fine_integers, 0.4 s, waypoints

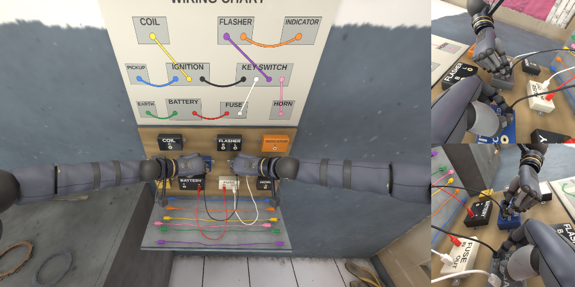R 603 -87 232, 63 12 -77, 7 97 21, 0, tips 16 36 124, 17 56 126, 6 45 63, -11 43 56, -22 42 51. L 604 41 231, 59 -32 -74, 2 92 -38, 0, tips 18 -38 124, 18 -58 125, 7 -45 63, -10 -43 56, -22 -42 51. Base. Head 0 39. Camera 126 0 743, 79 -1 -62, -1 -100 0
60297,-8714,23169,1850,24504,2333,0,1621,3589,12430,1680,5596,12593,624,4496,6293,-1055,4308,5628,-2240,4199,5126,60440,4143,23101,-1323,24619,-4965,0,1798,-3796,12371,1755,-5817,12495,672,-4481,6302,-985,-4273,5650,-2215,-4180,5126,0,0,0,-80,6725

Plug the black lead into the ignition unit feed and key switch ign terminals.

60312,-8630,23060,1942,24453,2232,0,1722,4889,12030,1881,4196,12093,594,4509,6345,-1071,4319,5610,-2202,4203,5119,60458,4164,22987,-1475,24592,-4825,10,1800,-4995,11971,1856,-4617,12095,667,-4478,6355,-991,-4281,5633,-2153,-4125,5186,26,0,-2,-76,6727
